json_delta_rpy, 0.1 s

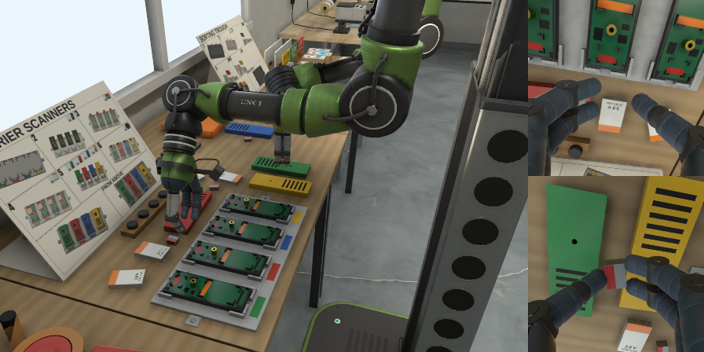R 347 -99 67, -1 -1 -100, -27 96 0, 14, tips 0 -16 145, 12 15 146, -12 15 146. L 435 280 107, 0 0 -100, -9 100 0, 27, tips 0 22 145, 12 -21 146, -12 -22 146. Base. Camera 61 880 623, 28 -81 -52, -95 -33 0

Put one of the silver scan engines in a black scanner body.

{"right": {"position": {"x": 8.2, "y": 21.1, "z": 0.1}, "rotation": {"roll": -0.1, "pitch": 0.3, "yaw": 8.9}, "grip": 0.00}}
